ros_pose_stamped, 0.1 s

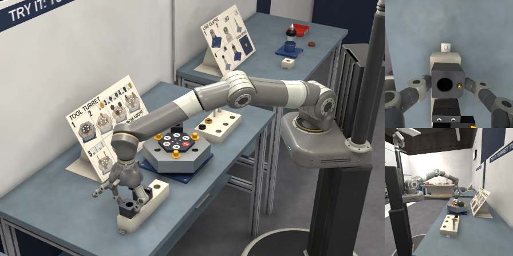R 767 213 896, 3 -2 -100, 81 -58 3, 48, tips 0 -38 176, 30 120 161, 0 33 178, -30 119 161. Base. Camera 699 1713 2133, -9 -84 -53, -99 10 1
pose: {position: {x: 0.7673, y: 0.2134, z: 0.8962}, orientation: {x: 0.890, y: 0.456, z: 0.009, w: 0.015}}
gripper: {position: 0.0480}
thumb: {thumb_x: 0.0000, thumb_y: -0.0385, thumb_z: 0.1756}
index: {index_x: 0.0303, index_y: 0.1201, index_z: 0.1610}
middle: {middle_x: 0.0000, middle_y: 0.0328, middle_z: 0.1778}
ring: {ring_x: -0.0303, ring_y: 0.1194, ring_z: 0.1615}
base: {forward: 0.0000, left: 0.0000, turn_left: 0.000}

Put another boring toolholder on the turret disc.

pose: {position: {x: 0.7674, y: 0.2126, z: 0.9080}, orientation: {x: 0.890, y: 0.456, z: 0.010, w: 0.015}}
gripper: {position: 0.0330}
thumb: {thumb_x: 0.0000, thumb_y: -0.0173, thumb_z: 0.1699}
index: {index_x: 0.0303, index_y: 0.1121, index_z: 0.1670}
middle: {middle_x: 0.0000, middle_y: 0.0018, middle_z: 0.1668}
ring: {ring_x: -0.0303, ring_y: 0.1114, ring_z: 0.1675}
base: {forward: 0.0003, left: 0.0000, turn_left: 0.000}
